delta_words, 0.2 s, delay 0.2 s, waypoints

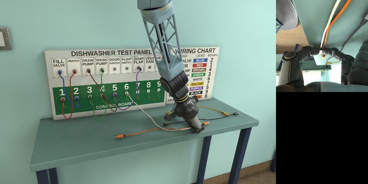R 270 444 773, 45 86 23, -34 -7 94, 7, tips 0 -19 157, 30 125 157, 0 11 160, -30 124 157. Camera 450, 1 34 94, 100 -3 0

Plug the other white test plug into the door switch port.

R up 2 tipaway 0 close 7t500517491i500487510m500474482r500490508
